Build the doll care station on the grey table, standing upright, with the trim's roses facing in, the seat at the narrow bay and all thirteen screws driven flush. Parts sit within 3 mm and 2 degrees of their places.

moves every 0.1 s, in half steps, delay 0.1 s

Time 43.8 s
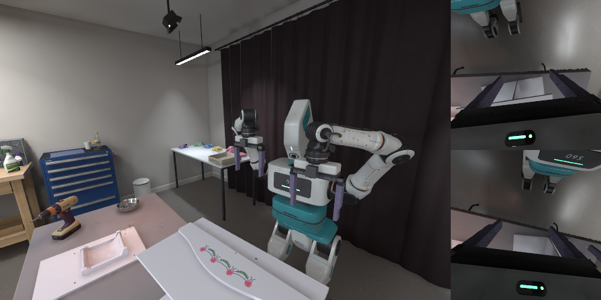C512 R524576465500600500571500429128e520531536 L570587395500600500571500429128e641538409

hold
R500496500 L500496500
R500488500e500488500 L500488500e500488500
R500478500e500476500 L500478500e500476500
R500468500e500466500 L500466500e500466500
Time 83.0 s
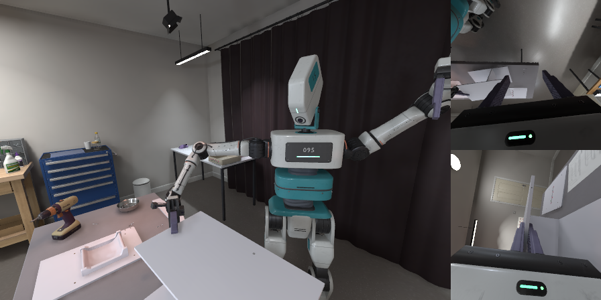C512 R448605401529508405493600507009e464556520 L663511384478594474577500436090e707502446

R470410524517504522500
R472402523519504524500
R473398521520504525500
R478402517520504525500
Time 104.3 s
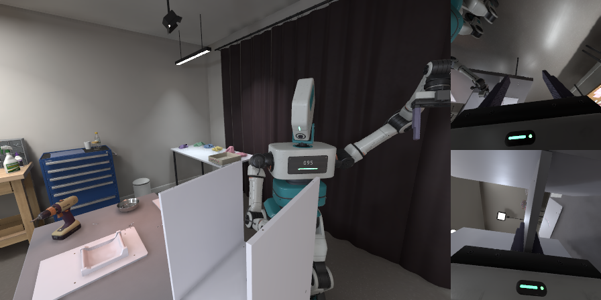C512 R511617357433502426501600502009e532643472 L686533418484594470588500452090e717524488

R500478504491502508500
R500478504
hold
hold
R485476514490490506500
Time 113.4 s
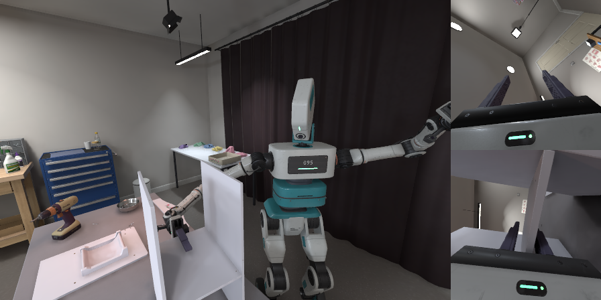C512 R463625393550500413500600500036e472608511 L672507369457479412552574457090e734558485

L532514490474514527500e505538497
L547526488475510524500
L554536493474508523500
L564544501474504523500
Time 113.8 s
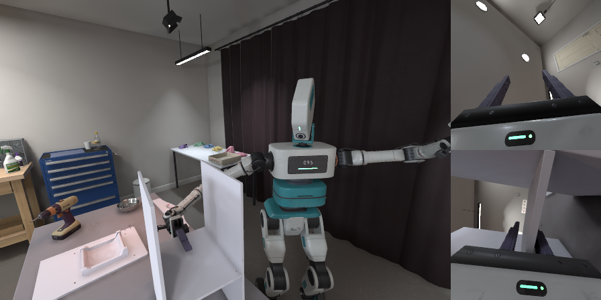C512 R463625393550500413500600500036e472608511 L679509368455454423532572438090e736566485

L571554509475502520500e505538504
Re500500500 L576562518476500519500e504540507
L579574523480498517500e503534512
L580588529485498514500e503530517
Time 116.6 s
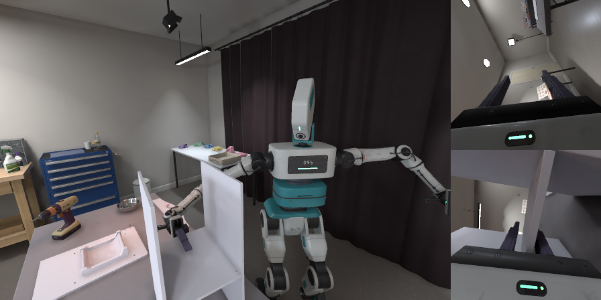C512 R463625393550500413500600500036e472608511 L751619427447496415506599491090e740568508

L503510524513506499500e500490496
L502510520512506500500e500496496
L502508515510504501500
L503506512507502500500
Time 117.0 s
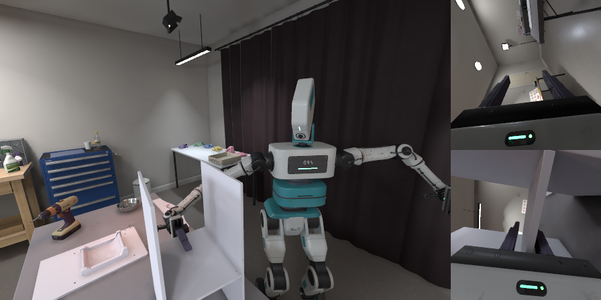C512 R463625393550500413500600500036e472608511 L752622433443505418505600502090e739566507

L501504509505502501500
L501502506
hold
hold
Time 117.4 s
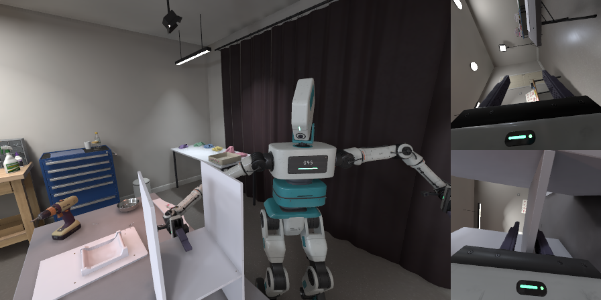C512 R463625393550500413500600500036e472608511 L752622434442507419505600506090e739566507

R482510532 L481480481502502499500
R462518565 L461464465506506499500
R451516581 L435474481516516495500
R451504585 L420500503523522496500
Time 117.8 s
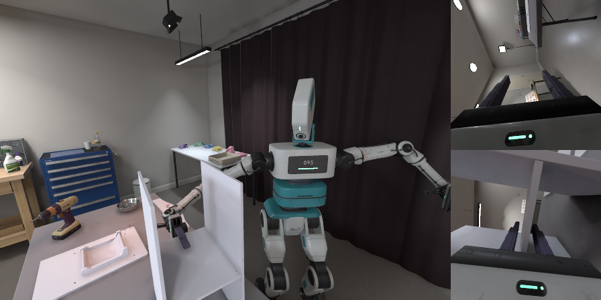C512 R459627400549500413500600500036e472608515 L748618431441509420505600508090e738560506

R451498590 L432518520521520497500
R452498587 L454524525514516496500
R460498573 L478516518506508499500e497492490
R468498556
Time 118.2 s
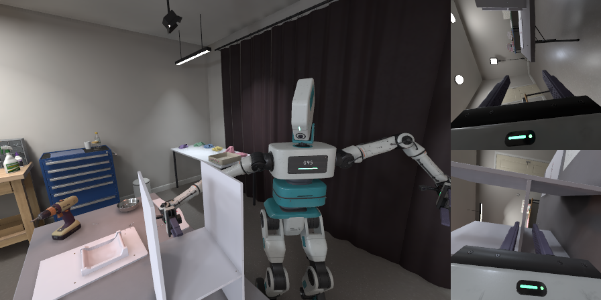C512 R446628421549500413500600501036e472605522 L734621434430522432511597521090e736550503

R484498531
R495498510
hold
hold
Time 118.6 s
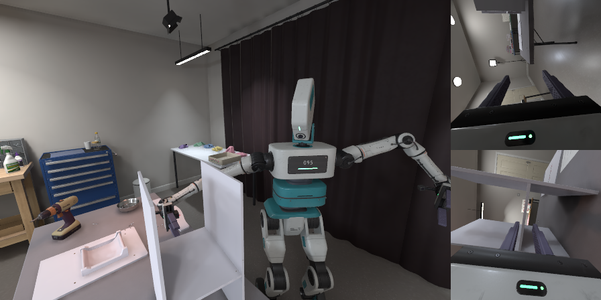C512 R443628427549500413500600500036e472605522 L734621434430522432510597521090e736550503

hold
R502492499e500488500 L500490500e500490500
R500476500e500474500 L500476500e500474500
R500460500e500460500 L500462500e499460498
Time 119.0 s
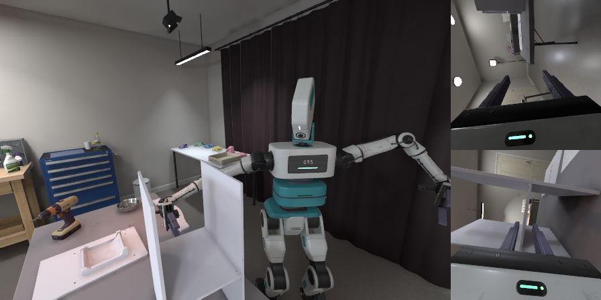C512 R443626427550500413500600500036e472604522 L734620434430522432510597521090e736550503

R500450500e499454503 L500452500e497452499
R500448500e499452505 L500446500e497448499
R500454500e499456503 L500452500e498454501
R500458500e500458500 L500458500e500458500
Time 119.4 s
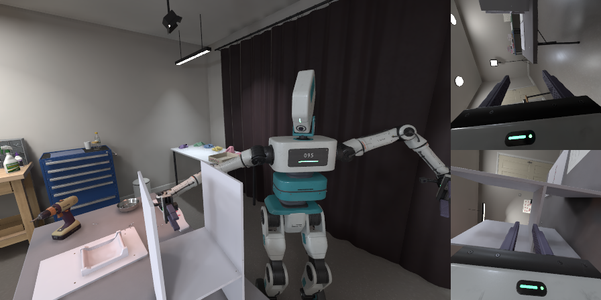C512 R443614427549500413500600500036e471592523 L734608434430522432510597521090e735537503

R500460500e500460500 L500460500e500460500
R500464500e500464500 L500464500e500464500
R500476500e501470495 L500476500e503474501
Re501482495 L500490500e504488500
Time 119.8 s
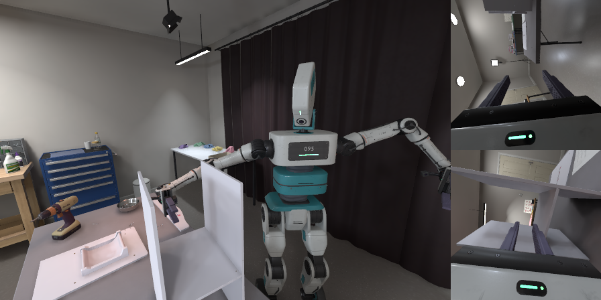C512 R443607427549500413500600500036e471585523 L734601434430522432510597521090e735531503

Le503498501
R500500500
hold
hold
B501500499
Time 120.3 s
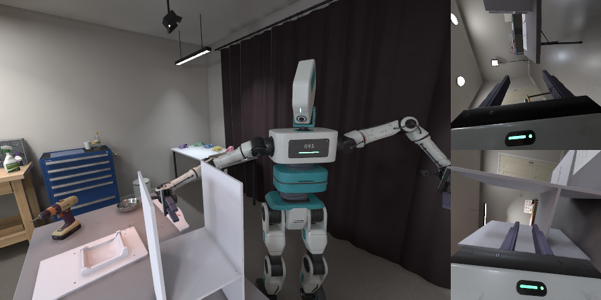C512 R443606427550500413500600500036e471583522 L734600434430522432510597521090e736529503

B505500493
B512500483
B520499471
R499502498 L497500495 B527499460
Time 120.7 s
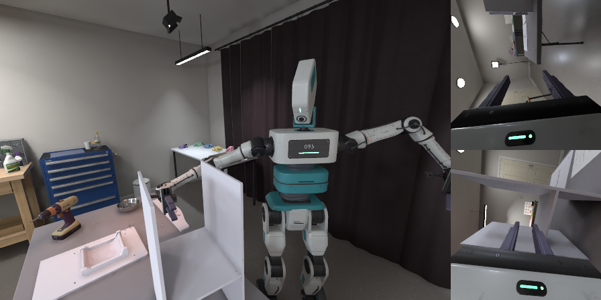C512 R439606430545500411500600500036e471583523 L729600423427522435511597521090e735529492

R498502501 B534499451
R498500501 B539498443
L500502497502502499500 B544497436
B548497430
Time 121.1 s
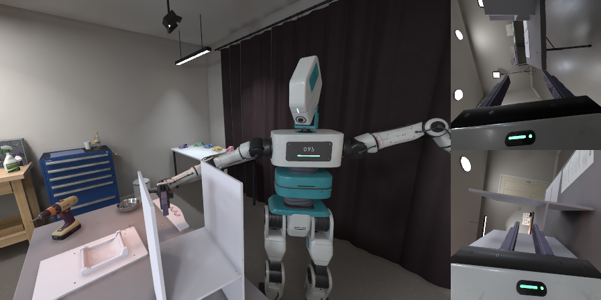C512 R427606441532500405500600500036e472583527 L713600392418522447514597519090e730529464

R499502501 L499500499500500500500 B551497426
L499500499 B552496423
B553496422
R500500500500500500500 B552496423
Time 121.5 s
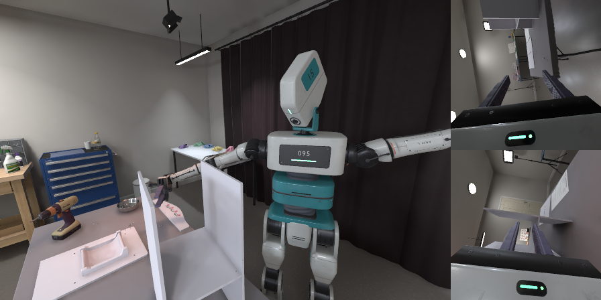C512 R411606461509500400500600500036e475583534 L678600347408522468518597515090e712529415

R500500500 B551496425
B549497428
B545497433
B540498440
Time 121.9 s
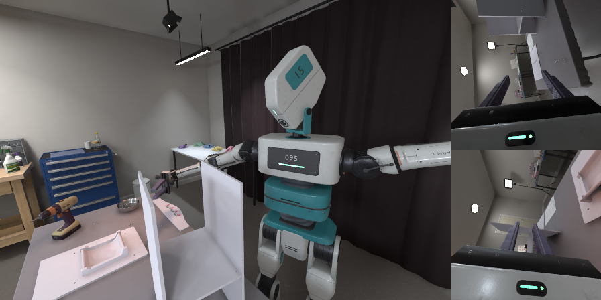C512 R399606486484501401500600501036e480583542 L629600309403523492522597510090e675529361

R500500500 B535498449
B529499458
R501498498 L504500501 B522499467
R500498498 B515500478
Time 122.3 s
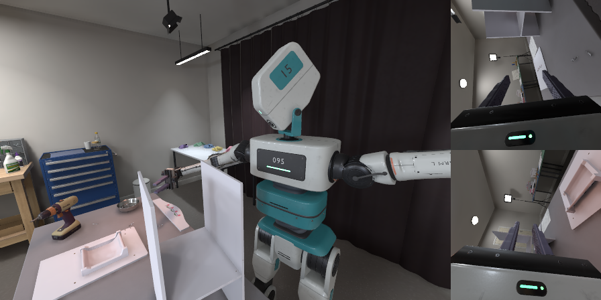C512 R395607500471501404500600500036e484583545 L600600294403523505523597507090e652529340

B508500489
R500498498 L504500501 B501500495
B497500492
B494500483
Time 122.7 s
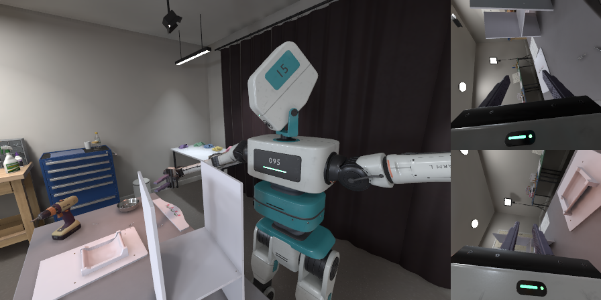C512 R396606504468500405500600500036e485583546 L595600292403523507523597506090e648530336

B491500473
R500502502 L498498502 B489500465
R501500504 B487501458
L498500500 B485501450
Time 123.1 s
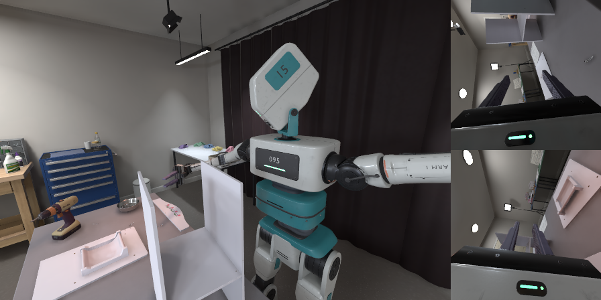C512 R404606521460500408500600500036e495583554 L584600294404523516523597504090e642529334

B482501443
R502500502 B480501437
B478501432
L500500500 B477502428
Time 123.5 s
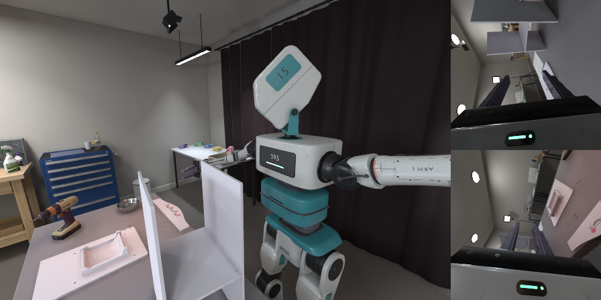C512 R427606555444500417500600500036e520583570 L563600299408523533524597500090e628529328

B476502425
B476502422
B475502420
R500500500 B474502419
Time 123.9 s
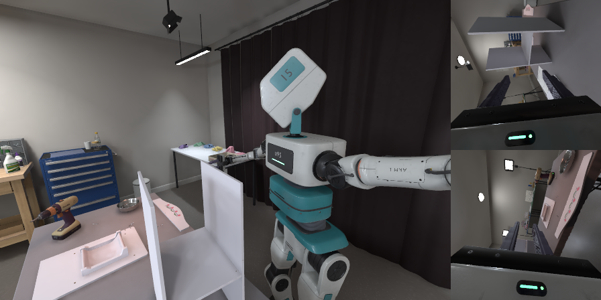C512 R470606596425500434500600500036e568583587 L533600313420523556523597494090e602529324

L500500500 B474502419
B475502420
B476502422
B477501426
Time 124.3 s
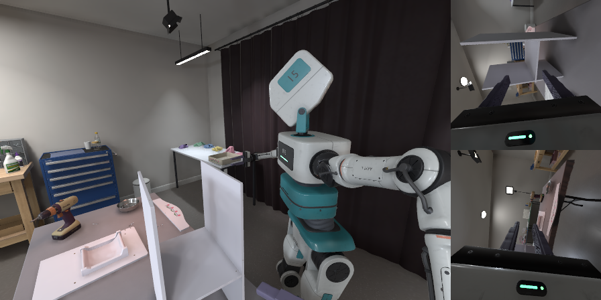C512 R518606623411500455500600500036e611583590 L511600333436523574521597488090e580529326

B478501430
B479501435
L500500497 B481501440
B483501446
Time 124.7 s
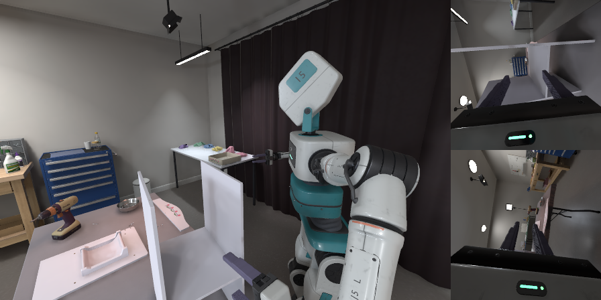C512 R557606635404500472500600500036e639583586 L498600351450523584518597485090e566529331

R497500500 B485501453
B487501461
L501500498 B490500469
R497500497 B493500477
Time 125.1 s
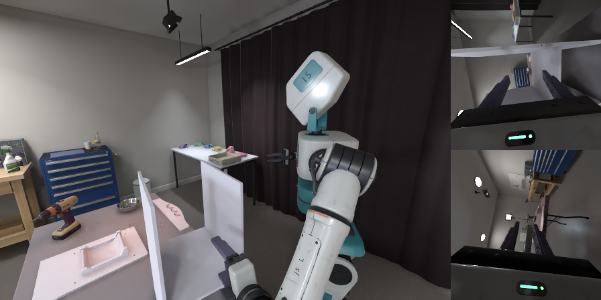C512 R588606638401500485500600500036e664583579 L490600365462523590516597482090e554529337

B496500486
R497500500 L501500498
R497500500
hold
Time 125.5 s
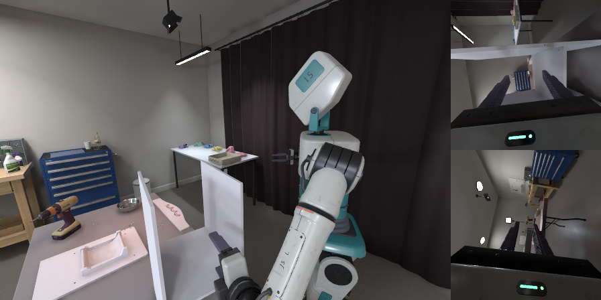C512 R595606639401500488500600500036e672583576 L489600369465523591516597482090e551529340

hold
L500500500
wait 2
E506499
E524497
